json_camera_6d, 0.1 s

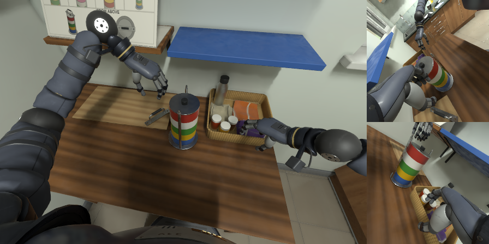R 247 63 520, -14 44 89, -54 -78 30, 59, tips 15 10 125, 24 84 126, 7 84 126, -10 40 66, -21 39 60. L -115 -100 509, -1 62 79, -98 -16 12, 43, tips 15 -18 124, 21 -76 126, 4 -76 125, -13 -77 122, -27 -79 109. Base. Head 8 52. Camera 597, 0 -62 -79
{"right": {"position": [0.247, 0.063, 0.520], "rotation": [-0.828, 0.439, -0.349, -0.543, -0.783, 0.304], "gripper": 0.059, "thumb": [0.015, 0.010, 0.125], "index": [0.024, 0.084, 0.126], "middle": [0.007, 0.084, 0.126], "ring": [-0.010, 0.040, 0.066], "little": [-0.021, 0.039, 0.060]}, "left": {"position": [-0.115, -0.100, 0.509], "rotation": [-0.204, 0.768, -0.606, -0.979, -0.164, 0.121], "gripper": 0.043, "thumb": [0.015, -0.018, 0.124], "index": [0.021, -0.076, 0.126], "middle": [0.004, -0.076, 0.125], "ring": [-0.013, -0.077, 0.122], "little": [-0.027, -0.079, 0.109]}, "base": [0.000, 0.000, 0.000], "head": [0.140, 0.908]}

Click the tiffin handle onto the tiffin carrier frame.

{"right": {"position": [0.246, 0.063, 0.520], "rotation": [-0.828, 0.439, -0.349, -0.543, -0.783, 0.304], "gripper": 0.059, "thumb": [0.015, 0.010, 0.125], "index": [0.024, 0.084, 0.126], "middle": [0.007, 0.084, 0.126], "ring": [-0.010, 0.040, 0.067], "little": [-0.021, 0.040, 0.059]}, "left": {"position": [-0.138, -0.093, 0.523], "rotation": [-0.213, 0.772, -0.599, -0.977, -0.172, 0.125], "gripper": 0.044, "thumb": [0.015, -0.017, 0.124], "index": [0.021, -0.076, 0.126], "middle": [0.004, -0.076, 0.125], "ring": [-0.013, -0.076, 0.122], "little": [-0.027, -0.079, 0.109]}, "base": [0.000, 0.000, 0.000], "head": [0.142, 0.908]}
